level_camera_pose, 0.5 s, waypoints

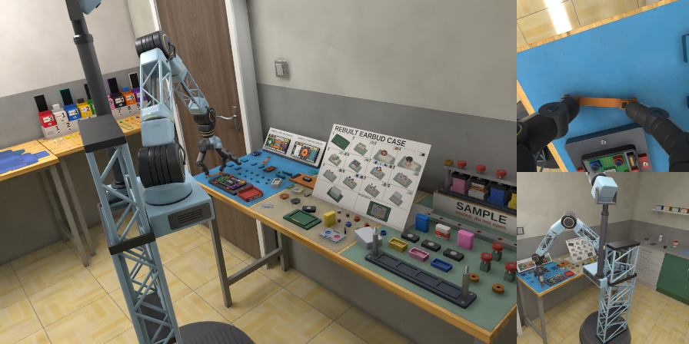R -321 816 1925, 0 100 0, 94 0 33, 51, tips 0 -38 176, 30 124 157, 0 36 178, -30 125 157. Camera 851, -5 41 91, 99 12 0
R420704731500600500594500533051t500500500i500500500m500500500r500500500

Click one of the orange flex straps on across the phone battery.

R420704731500600500594500533042t500505500i500501500m500496500
